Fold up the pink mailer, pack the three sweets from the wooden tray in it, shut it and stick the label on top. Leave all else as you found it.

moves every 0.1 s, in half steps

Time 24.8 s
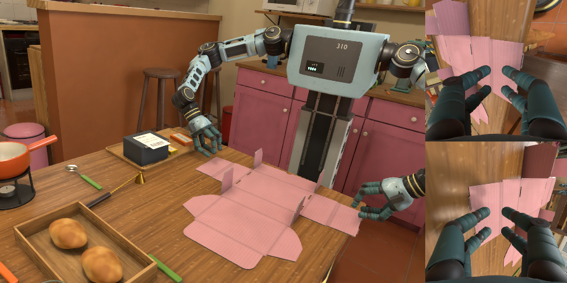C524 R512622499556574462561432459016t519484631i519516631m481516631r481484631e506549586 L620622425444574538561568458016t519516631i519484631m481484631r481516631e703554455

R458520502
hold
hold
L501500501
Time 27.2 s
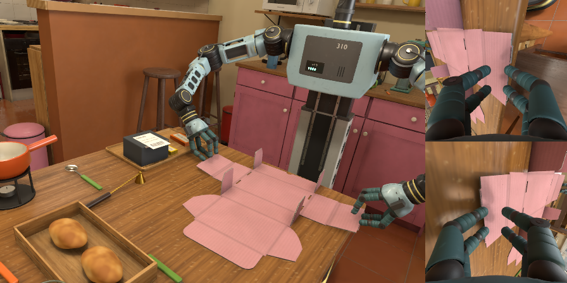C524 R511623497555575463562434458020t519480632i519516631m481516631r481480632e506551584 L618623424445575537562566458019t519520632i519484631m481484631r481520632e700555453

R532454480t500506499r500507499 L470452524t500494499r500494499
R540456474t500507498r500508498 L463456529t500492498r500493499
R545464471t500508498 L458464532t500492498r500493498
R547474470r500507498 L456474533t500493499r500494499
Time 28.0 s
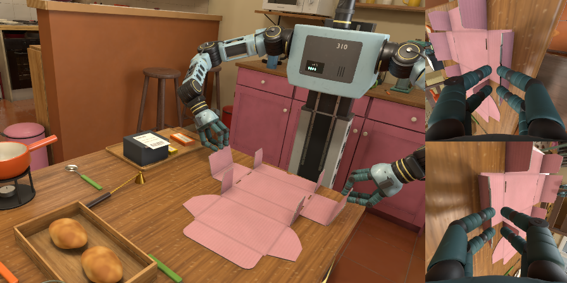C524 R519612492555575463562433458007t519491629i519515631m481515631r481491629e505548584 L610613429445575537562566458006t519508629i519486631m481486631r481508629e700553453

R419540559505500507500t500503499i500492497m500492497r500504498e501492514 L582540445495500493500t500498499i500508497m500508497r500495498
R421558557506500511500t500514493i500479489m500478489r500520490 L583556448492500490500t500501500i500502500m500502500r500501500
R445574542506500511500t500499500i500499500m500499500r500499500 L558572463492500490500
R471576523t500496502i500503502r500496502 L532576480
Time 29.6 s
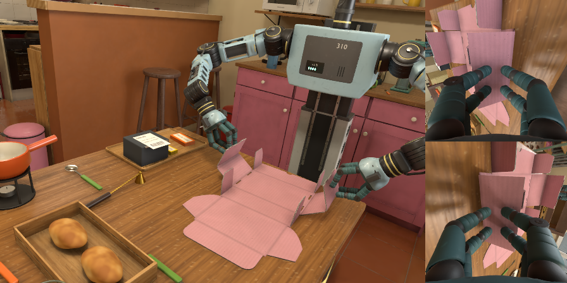C524 R528610486557572461560431459016t519484631i519516631m481516631r481485631e505549581 L601610435443572539560569459014t519515631i519484631m481483631r481515631e698554452

R558478463i500505500m500506501 L447478541
R528492485t500497500i500506500m500506501r500497500 L475492521t500503500i500493500m500495500r500503500
R478504518i500504500 L525504485m500498500
R433516550t500497500i500501500m500505500r500497500 L569516454t500503500i500494500m500500499r500503500
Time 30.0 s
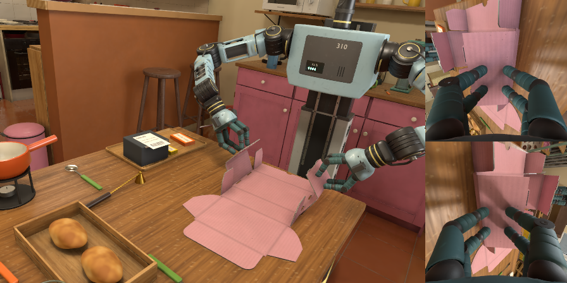C524 R534607482557572461560431459025t519482631i519522631m481522631r481482631e505549578 L596607439443572539559569459024t519518631i519478631m481478631r481518631e695555451

R404530570i500498500m500503500 L598530435m500502500
R397540574m500501500 L604540430i500499500
R407528567 L596528436
R423510554m500499500 L581510447i500502500
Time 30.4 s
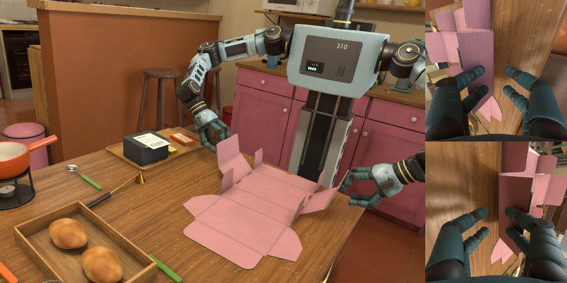C524 R518612493558572461559430460025t519480631i519521631m481524631r481480631e505548584 L612613428442572539559570459028t519520631i519475631m481480631r481520631e701553453

R451498536m500497500 L552498466i500504500
Rm500496500 L528496485i500504500
R492498509
Li500502500
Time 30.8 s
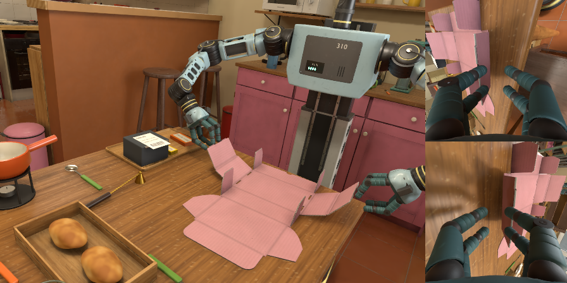C524 R512612497558572461559430460024t519480631i519520631m481521631r481480631e505547586 L618612424442572539559570459025t519520631i519479631m481480631r481520631e703552454

hold
hold
R501498501
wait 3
R503456500513510512500 L504464501492500490500t500497499i500504499m500504499r500496499
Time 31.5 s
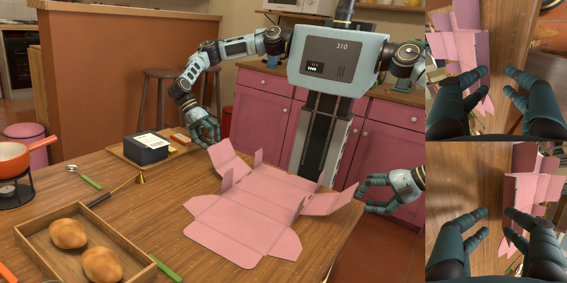C524 R511612497557572461560431459024t519480631i519520631m481520631r481480631e505547587 L618612424442572539559569459024t519520631i519480631m481480631r481520631e703552454

R510416498528524523500t500494500i500505500m500506500r500494500 L506432503486500482500t500490496i500514495m500515495r500486495
R529408486544554526500t500488500i500512500m500512500r500488500 L503420524475498477500t500496499i500505499m500505499r500495499
R550428475553582524500i500511500 L497430551466494477500t500490496i500515494m500515494r500485494
R562454465556602519500 L489452577458490481500t500500501i500501500m500501500r500499500
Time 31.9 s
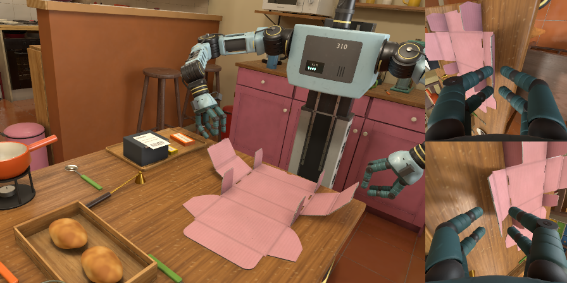C524 R515600495538586467554450432042t519471631i519528631m481529631r481472632e504540589 L619602426451582529567557452008t519513629i519489629m481489629r481511629e708544454

R567470459555614517500e488504421 L483470593457490485500t500493498i500511496m500511496r500489496
R569478454555618517500e489510390 L478482602456490489500t500506503i500492504m500492504r500509504
R570482453553620516500 L474488606457490491500
R570486453549622512500 L463498599454490491500i500490504
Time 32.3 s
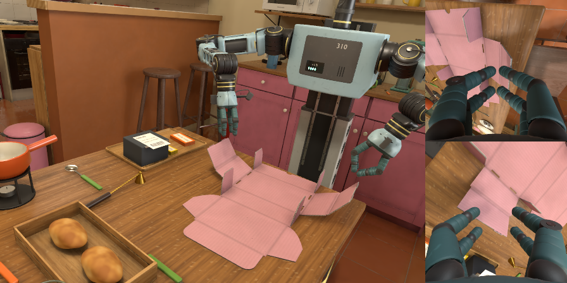C524 R524597490514597479509478403047t519468631i519532631m481532631r481468631e502542573 L616599439457590506574539445003t519512629i519492628m481491628r481509628e713539457

R571494451543624509500 L452510589454490491500e448556474
R574506448530626506500 L437520575456490492500e415590468
R575516447519628503500 L432528565457488493500e393604472
R577526446510630501500 L448540563462490495500m500499500
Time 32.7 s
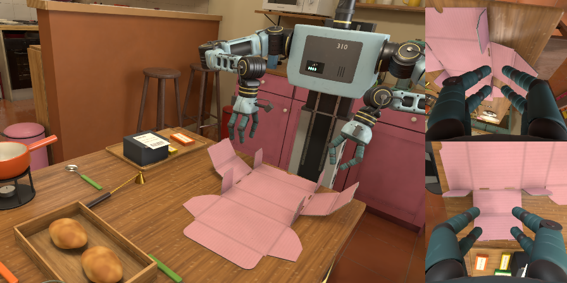C524 R537597480500600499435499424048t519468631i519532631m481532631r481468631e507546551 L606602454464591478580517442015t519516631i519484631m481485631r481516631e701551453

R578532447503630500500 L469546564469492496500
R578534447500630500500e549534431 L488536549479494497500
R578536447497630500500e554534435
R575550444497628500500e560538441
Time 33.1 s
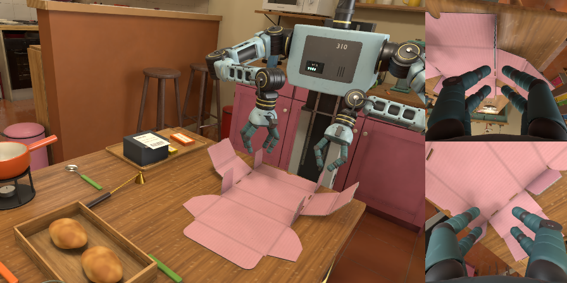C524 R550602471500600501401500489048t519468631i519532631m481532631r481468631e515551538 L603608462467587464582507444016t519516631i519484631m481484631r481516631e691562453

R571568446497622500500e565544446
R556594454497602500500
R541608464497576500500
R522584479497546500500
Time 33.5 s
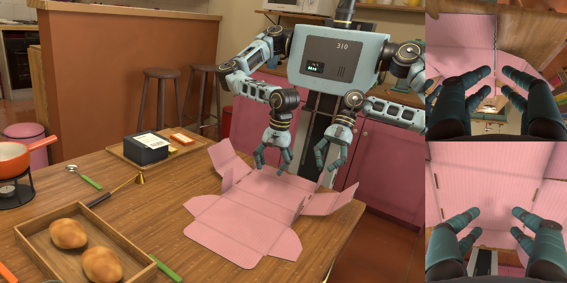C524 R560614463500600501410499544048t519468631i519532631m481532631r481468631e526559530 L603608462468587463582507444016t519516631i519484631m481484631r481516631e691562453

R511548491
hold
hold
hold
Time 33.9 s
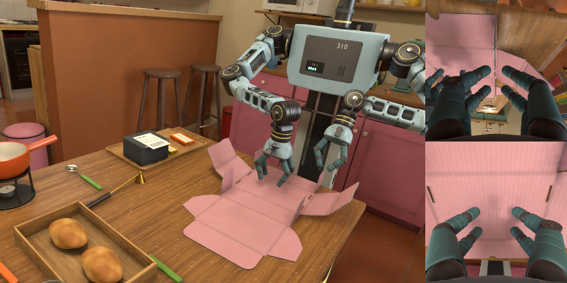C524 R562622461500600500417500556048t519468631i519532631m481532631r481468631e529562530 L603608462468587463582507444016t519516631i519484631m481484631r481516631e691562453

hold
hold
R499524504 L503512511496500502500
R499546504 L507526520493500502500
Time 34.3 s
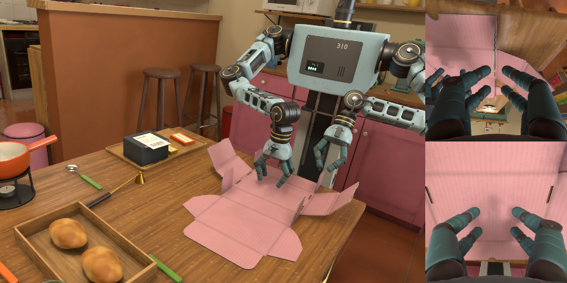C524 R562624461500600500417500556048t519468631i519532631m481532631r481468631e529562530 L603609463467587462582507444016t519516631i519484631m481484631r481516631e691563454

R499556504 L508536527492500503500
R499548504 L508536527492498503500t500495500i500504500m500505500r500495500
R500532503 L508526521
Rr500499500 Lt500495500i500504500m500505500r500495500
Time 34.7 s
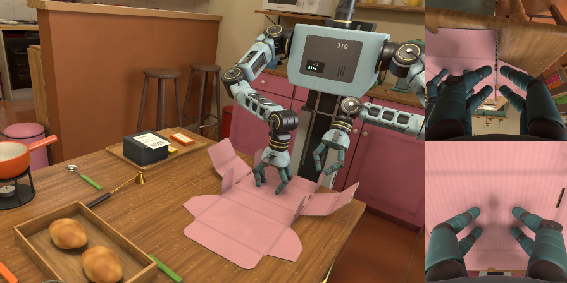C524 R562630461500600500417500556047t519468631i519532631m481532631r481469631e531564531 L604614466466585459583506444010t519513631i519486631m481487631r481513631e691566456

Lt500495500i500505500m500505500r500495500
L497502500t500495500m500505500r500495500
Lt500495500i500504500m500505500r500495500
Rm500499501r500498501 L497498497t500495500i500505500m500505500r500495500
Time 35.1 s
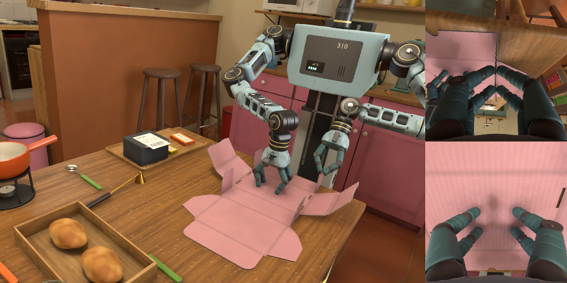C524 R562630461500600499417500556048t519469631i519532631m481533631r481469631e531564530 L604615467466585458583505444001t519507631i519491631m481493631r481508631e691566457

L494496492503500497500t500495498i500507497m500507497r500493497
Rt500498501 L489492485507500495500t500485491i500524486m500523486r500477486
Ri500500501 L485488478511498491500t500476483i500537472m500535472r500465472
Rr500497501 L479486473516498488500t500473480i500539467m500538467r500462467
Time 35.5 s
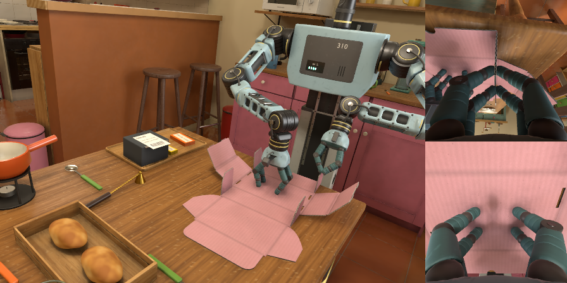C524 R562630461500600499417500556047t519469631i519532631m481533631r481469631e531564530 L603614465469587461583505444000t519505630i519493630m481495630r481505630e690566455

Rm500498501 L474486466518498486500t500474482i500539468
Ri500500501 L471486460518498486500r500463468
Ri500500501 L467490456516498488500i500539468
Rt500498500 L467494453512498490500
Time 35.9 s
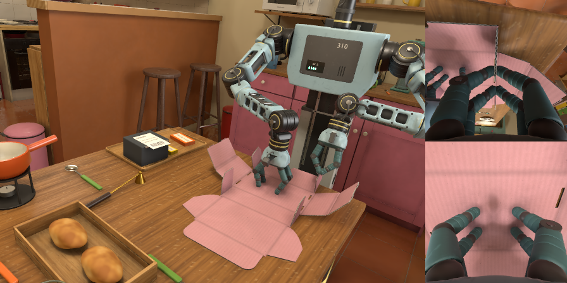C524 R562630461500600499417500556047t519468631i519532631m481532631r481468631e531564530 L599612459477593471584504446000t519505629i519493630m481495630r481505630e685564452

L467500453507496493500
L468506452
Rr500497501 L467512453499496499500
L468518455496498499500
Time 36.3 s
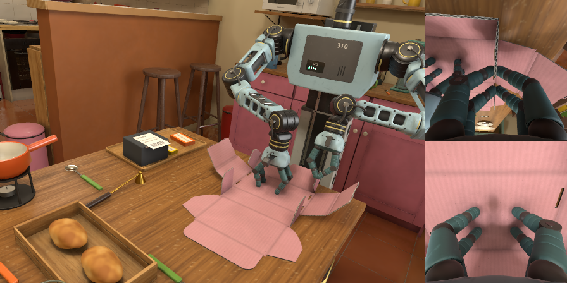C524 R562630461499600500417500556047t519468631i519532631m481532631r481468631e531564530 L594612452480594473585503447000t519505629i519493630m481495630r481505630e680564451

L471524457496498499500
L473530459496498499500
Rm500499501 L476534464496498499500
R497514503t500505500i500494500m500493500r500504500 L479536470494498497500t500480488i500532478m500530478r500470478
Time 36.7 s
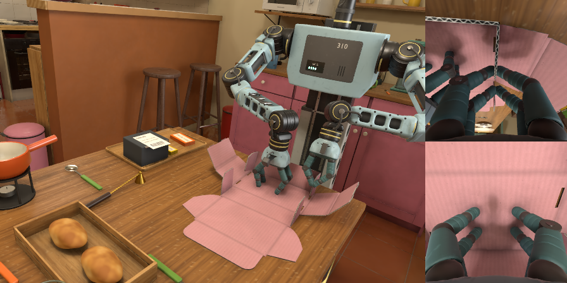C524 R562630461500600500417500556047t519468631i519531631m481532631r481468631e531564530 L590616446482594472585501448000t519505629i519493630m481495630r481505630e676565451

R489482506t500512500i500488500m500488500r500511500 L485530478t500493496i500512494m500511494r500489494
R479446508r500512500e468476509 L487518488497504500500t500501500i500499500m500499500r500501500
R472408510t500512500i500487500m500487500r500512500 L476500491499530499500t500503500i500497500m500497500r500503500
R464390513t500506498i500490497m500490497r500509497 L462486495499560499500t500505500i500495500m500495500r500505500
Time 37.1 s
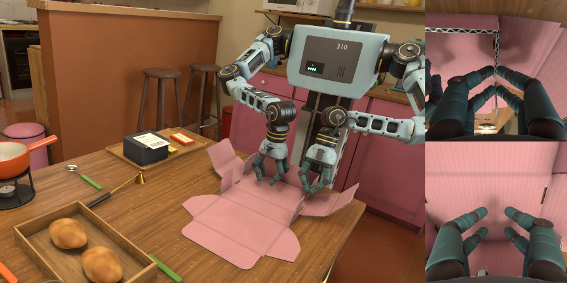C524 R558621462500600500417500556022t519481631i519519631m481519631r481479631e527562532 L587619443481594473581500441001t519507630i519490631m481493630r481508630e674566450

R444402511501500496500t500517493i500473488m500473488r500526489 L458482508500582497500t500518501i500483500m500483501r500516501
R420424505505500491500t500503499i500495498m500495498r500505498 L464484521501592496500t500529501i500473500m500473501r500527501
R400448500506500487500t500510497i500484494m500484494r500516494 L472488534501594496500t500524501i500477500m500475500
R389468497508498485500t500493504i500510505m500509505r500491505 L475492542501594496500m500483500r500517500
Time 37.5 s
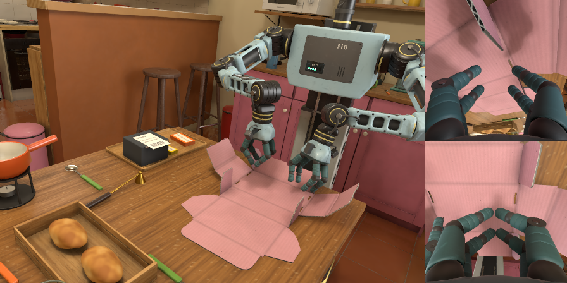C524 R545609463505600502417503556000t519490628i519504626m481506626r481493626e521556534 L580616447473595486540498409050t519533631i519467631m481469631r481530632e672562448

R388490492505498486500t500502500i500498500m500497500r500504500 L474498546501594496500
R395506488505500488500t500494503i500512505m500510504r500492504 L468508550501596496500i500498500
R427510491 L461522554503596497500
L456532554503590497500
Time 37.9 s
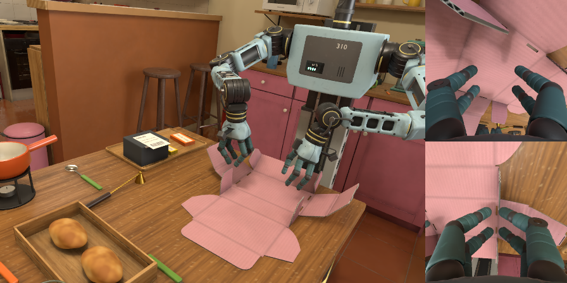C524 R529609461512599505418507556012t519485631i519513630m481513630r481487630e519553535 L574618455472596503487499401055t519536631i519464631m481464631r481535631e667560447

R487502499 L467528543503564497500
Lr500501500
L495504509500514500500
hold
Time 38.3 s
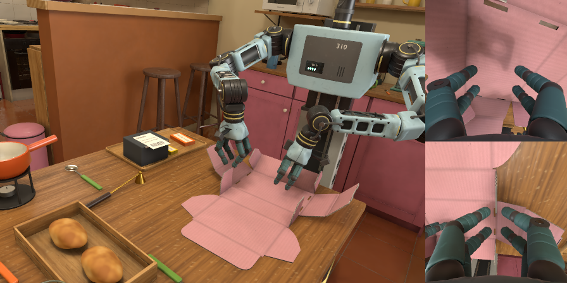C524 R528609460511599505418507556016t519484631i519516631m481515631r481485631e519553534 L571621459474596510466500406055t519536631i519464631m481464631r481536631e661561447

hold
hold
R503514500 L498524496
R501528499 L497548492500502500500
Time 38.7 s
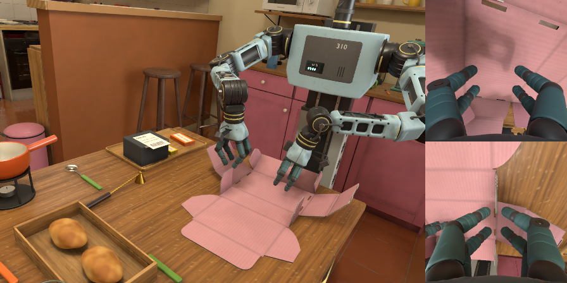C524 R528610460511599505418507556016t519484631i519516631m481515631r481485631e519553534 L571623459474596510465500406055t519536631i519464631m481464631r481536631e661561448

R503540497501502501500 L498558493
R501540496t500505500i500495500m500496500r500504500 L500550497
R503530497500502503500 L501532501
Rt500505500i500495500m500496500r500504500
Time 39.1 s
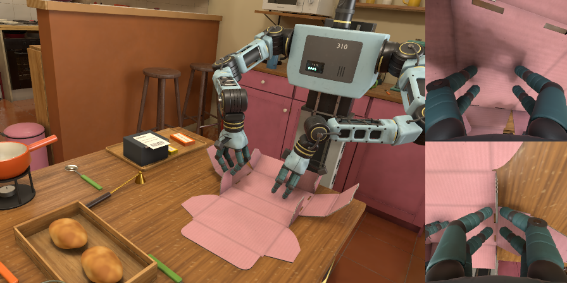C524 R529616460510599505418505557008t519488631i519512631m481513631r481487631e521555533 L570628458474596510464500407055t519536630i519464630m481464631r481536631e660563449

Rt500505500i500495500m500496500r500504500
Rt500505500i500495500m500496500r500504500 Lt499500501
Rt500505500i500495500m500496500r500504500
R500500500499500501500t500505500i500494500m500496500r500504500 Li500500502
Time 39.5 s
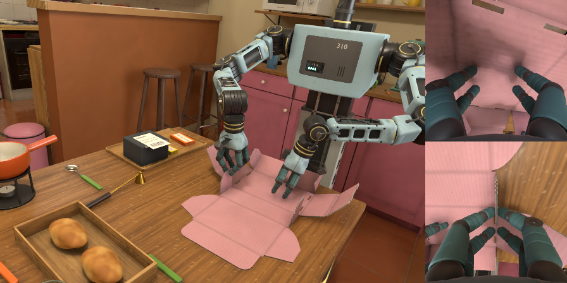C524 R529617460510599505418505557001t519492631i519509632m481509631r481491631e522555533 L570629458475596509465500406055t519535630i519464630m481464631r481536631e659563449

R506500508489500509500t500500499i500500499m500496500r500504500e479500526 L501520501501502501500t500501502
R514500518478500518500t500502499i500496499m500499500r500501500 Le500500500
R524500530474502525500t500513493i500480489m500484491r500516491
R534500537476504529500t500524486i500465476m500469478r500531478 Lt500502501
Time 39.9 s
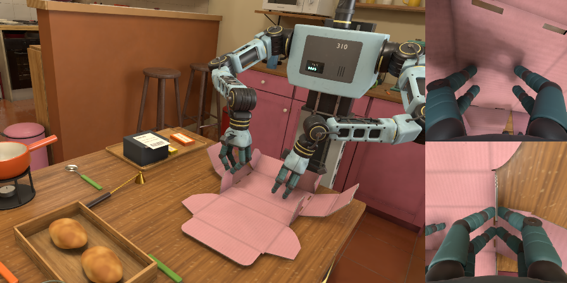C524 R531617462499600494418503557000t519494631i519508631m481506630r481494630e517556539 L570628458475596509465499407055t519535631i519463631m481464631r481536631e659562449

R544504535486510530500t500529479i500458464m500462467r500538467 Lt500503501
R549508529494516530500t500528481i500459465m500463469r500537469 Li500501502
R553512524501524528500
R552518520504532525500 Lt500504501
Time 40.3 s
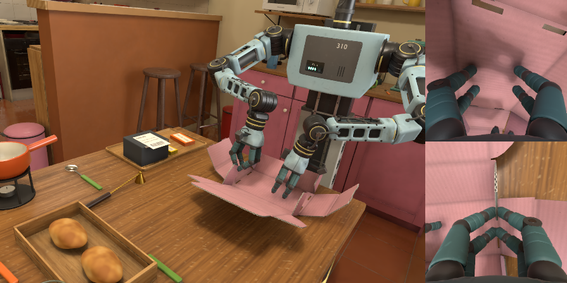C524 R538618467481598490425492565000t519495630i519507631m481505629r481495629e517558542 L570628458476597509464500407055t518534631i519463631m481464631r481536631e659562449

R552522515504538517500
R549526509500542508500e557564487 Lt500505501i500502501
R544528505496544499500e577594508
R537530504494546492500e592610524
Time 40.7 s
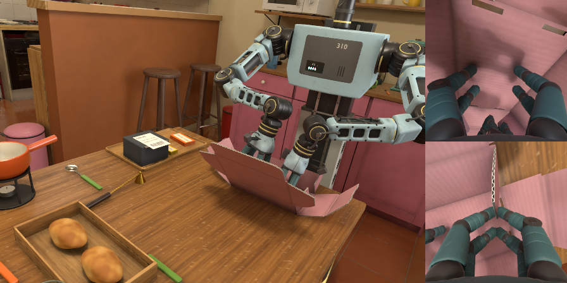C524 R545621468474596494442489581000t519495630i519507631m481505629r481495629e525567540 L570628458476597510464500407055t518534631i519463631m481464631r481536631e659562449

R531532504489544485500e592600533 Lt500506500
R527534503485540481500e588588540 L503516500500498503500t500496500i500507500m500506500r500494500
R523534502479536478500e581574547 L507484498502486504500t500489500i500512500m500512500r500488500
R518530501476532478500e572560549 L514446497502470504500m500512500r500488500
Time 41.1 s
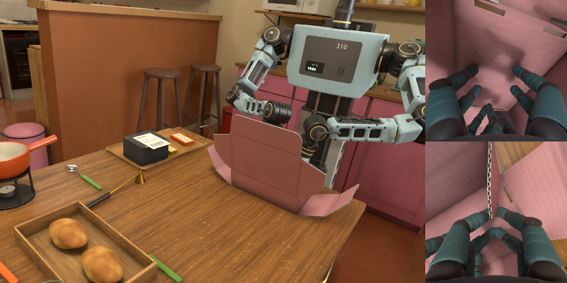C524 R549626467482598489461503592000t519495630i519507631m481505629r481495629e539582546 L571628458475596509468500405044t518529631i519469632m481471632r481530631e659562448

R510524501481522485500e550540537 L524418497502448504500t501488500i500512500m500513500r500488500
L535410500502432504500t500492500i500513500m500511500r500488500
L544426502502422504500i500506500m500506500r500494500
R503508503500502497500 L547442499503416503500t500494500i500506500m500505500r500494500
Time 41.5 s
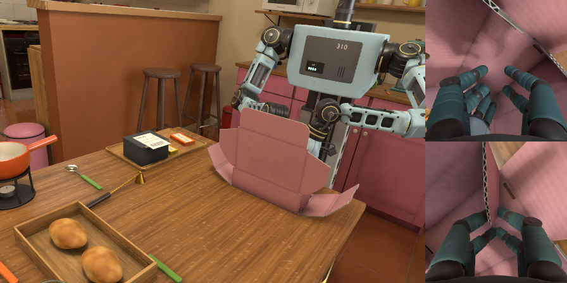C524 R550628467485597484468511594000t519495630i519507631m481505629r481495629e545587550 L577614457471596499505501400023t518519631i519480632m481482631r481519631e667560446

R503506503 L549454496503414503500t500493498i500509497m500509497r500491497
L551460492503412503500t500484493i500524489m500524489r500476489
L553462481503412503500t500499500i500502500m500501500r500499500
L555466469503414503500m500495502r500505502
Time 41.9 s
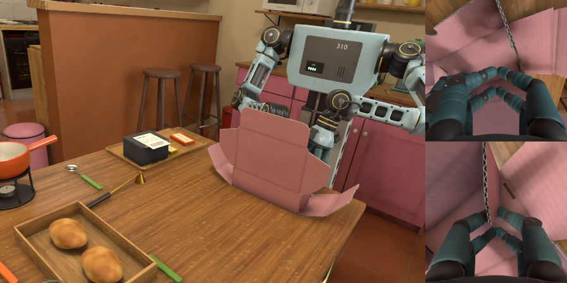C524 R550628467485597484469511594000t519495630i519507631m481505629r481495629e545587550 L585607455473595487553503415001t518510629i519493628m481492628r481508628e674559447

L558480466503414503500
L555494469503418503500t500504501
L542504481501440501500
hold
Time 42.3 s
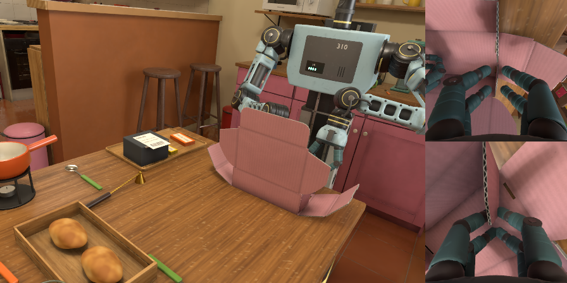C524 R550628467485597484469511594000t519495630i519507631m481505629r481495629e545587550 L594606450479595478583505444015t518516631i519485631m481485631r481515631e680560448

hold
hold
hold
hold
L505510513497502500500
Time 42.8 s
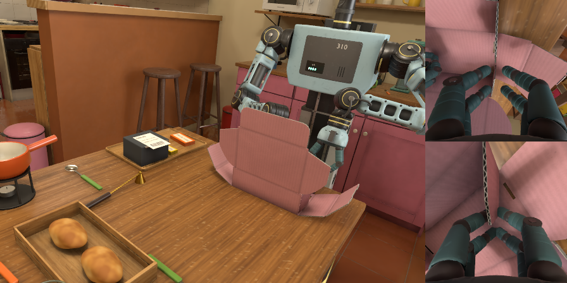C524 R550628467485597484469511594000t519495630i519507631m481505629r481495629e545587550 L594606449480595477584505446015t518516631i519484631m481485631r481515631e680560448

L510520522496502502500
L514528529493504502500
Rt499527482i501459464 L516528530492504503500
L511522524
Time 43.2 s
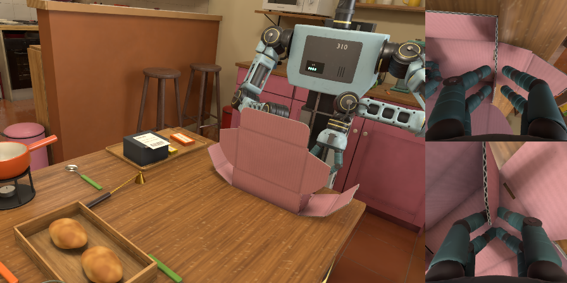C524 R550628467485597484469511594000t519495630i519507631m481505629r481495629e545587550 L596611454478594474583504444015t518516631i519484631m481485631r481515631e682562449

hold
hold
Lt500496500i500505500m500505500r500495500
hold
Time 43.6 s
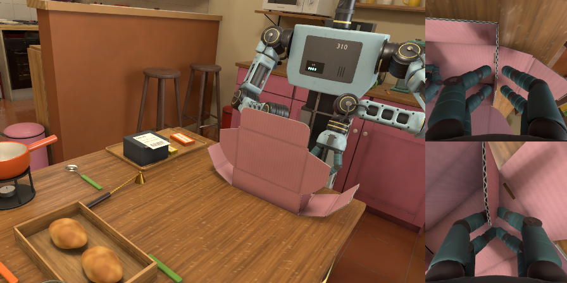C524 R550628467485597484469511594000t518495630i519507631m481505629r481495629e545587550 L597612455478594473583504444012t518515631i519486631m481486631r481514631e683562450

Lt500496500i500505500m500505500r500495500
Lt500496500i500505500m500505500r500495500
Lt500496500i500505500m500505500r500495500
Lt500496500i500505500m500505500r500495500
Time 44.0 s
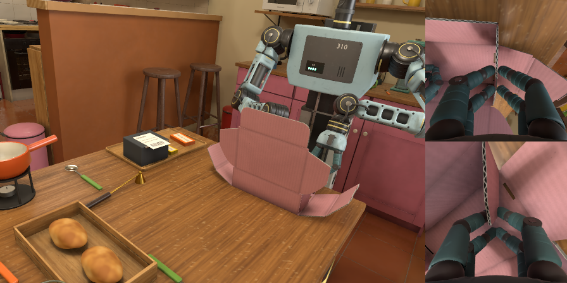C524 R550628467485597484469511594000t518495630i519507631m481505629r481495629e545587550 L597612455478594473583504444003t518510631i519491631m481491631r481509631e683562450

Lt500496500i500505500m500505500r500495500
Lt500499500i500502499m500501499r500499499
Lt500489494i500518490m500517490r500483490
Lt500479487i500532477m500532477r500469477
L499500499t500472481i500540466m500539467r500461467
L492502490494498503500t500474482
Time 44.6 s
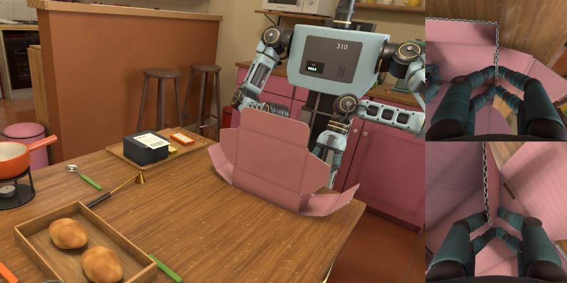C524 R550628467485597484469511594000t518495630i519507631m481505629r481495629e545587550 L596612455478594473583504444000t518507630i519494630m481495630r481505630e683562450

L483506480486498506500
L479512473475496512500
L476516470468496517500t501475483
L477522471464498519500
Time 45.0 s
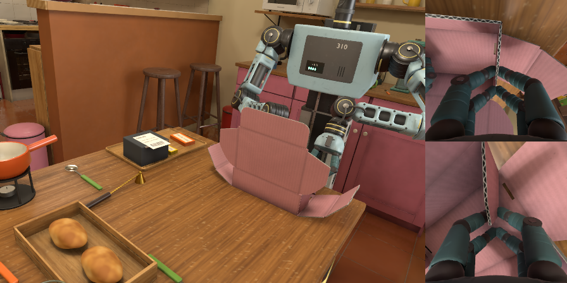C524 R550628467485597484469511594000t518495630i519507631m481505629r481495629e545587550 L593613450472588461584502445000t518507629i519495630m481495630r481505630e682563451

L479528473463498520500
L481534477461498522500
L484534482463498520500
L490528491474500514500
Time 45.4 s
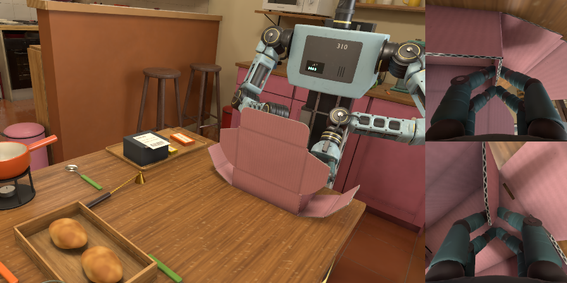C524 R550628467485597484469511594000t518495630i519507631m481505629r481495629e545587550 L589616445464574443584500446000t519507629i519495630m481495630r481505630e682567453

hold
hold
hold
hold
L501508501503506497500
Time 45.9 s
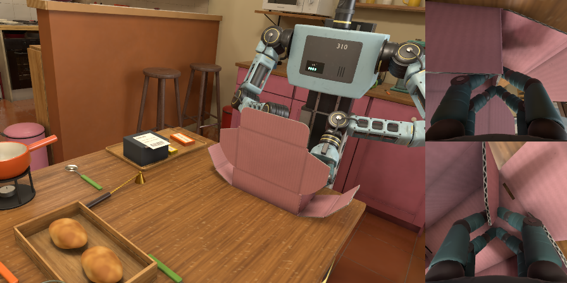C524 R550628467485597484469511594000t518495630i519507631m481505629r481495629e545587550 L589617444462571441584500446000t519507629i519495630m481495630r481505630e682568454

L501508499508510494500
L500512494519510488500
L498516493525506482500
R502504504503498497500 L496518496525502482500
